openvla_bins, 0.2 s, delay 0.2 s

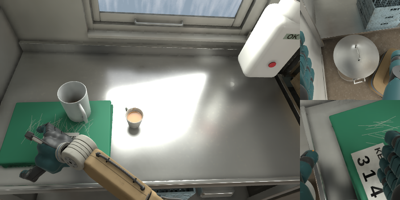R -393 190 747, -75 18 64, 30 -77 57, 125, tips 0 -77 180, 43 74 184, 14 74 184, -14 74 184, -43 74 184. L -450 685 521, 13 -23 96, 99 12 -10, 156, tips 0 97 180, 43 -93 183, 14 -93 183, -14 -93 183, -43 -93 183. Camera 851, 8 -58 -81

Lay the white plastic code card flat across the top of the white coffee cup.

127 131 129 128 128 128 205 128 128 128 128 128 128 128 128 128 128 128 128 128 128 128 128 128 128 128 128 128 255 128 128 128 128 128 128 128 128 128 128 128 128 128 128 128
